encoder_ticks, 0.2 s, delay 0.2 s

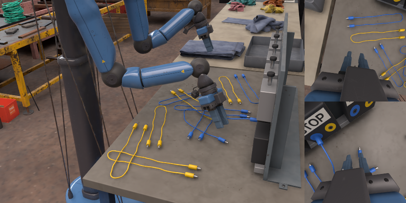R joints -19 10 90 -19 -78 41, 582 -124 68, 46 -19 -87, -38 -92 0, 24. L joints 42 1 123 14 -106 -31, 407 440 168, 38 3 -93, 9 -100 0, 24. Torso joints 775. Base. Camera 732 -1136 681, -35 82 -46, 93 37 -4
1837,2167,3075,1827,1162,2517,24,2524,2058,3451,2204,845,1697,24,775,0,0,2048

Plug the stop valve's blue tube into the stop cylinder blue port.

1838,2151,3077,1808,1158,2567,24,2524,2057,3452,2203,845,1697,24,775,0,0,2048
